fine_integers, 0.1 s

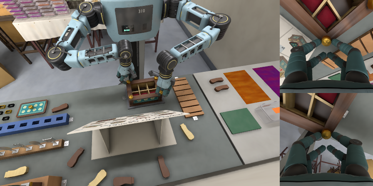R 318 -96 95, -9 -4 -100, 42 -91 0, 23, tips 18 -19 131, 19 20 131, -19 9 128, -19 -9 127. L 461 92 95, 7 7 -100, -72 70 0, 24, tips 19 20 131, 19 -20 131, -19 -7 128, -19 10 128. Base. Camera 840 -119 691, -56 11 -82, 20 98 -1
31841,-9597,9501,30414,6778,-1502,2338,1818,-1946,13072,1857,2012,13096,-1857,893,12776,-1857,-934,12724,46096,9184,9535,-11878,28083,594,2365,1899,1975,13095,1857,-2010,13096,-1857,-714,12769,-1857,953,12776,0,0,0

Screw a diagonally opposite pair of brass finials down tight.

32530,-10353,9502,27026,15002,-1347,3023,1817,-2250,13070,1857,2326,13086,-1857,1315,12773,-1857,-1351,12724,45217,9638,9577,-19426,23658,925,3129,1901,2333,13093,1857,-2330,13102,-1857,-1382,12876,-1857,1561,12881,18,-7,0
